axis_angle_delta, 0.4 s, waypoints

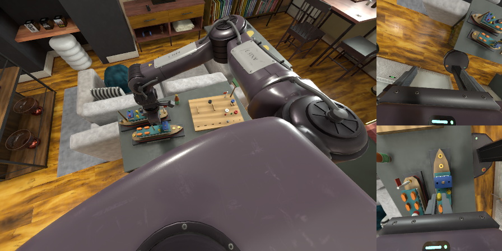R 449 -55 156, 0 0 -100, -93 36 0, 12. L 348 385 499, 0 0 -100, 0 -100 0, 110. Base. Head -31 65. Camera 108 -29 745, 36 -23 -90, -52 -85 0

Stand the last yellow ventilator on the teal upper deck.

right position: 0.3 0.8 -2.8; rotation: -0.55 0.79 0.26 0.4; gripper: 0.0
left position: 0.0 -0.1 0.1; rotation: -0.04 -0.88 -0.47 0.1
base: 0.0 -0.1 0.0
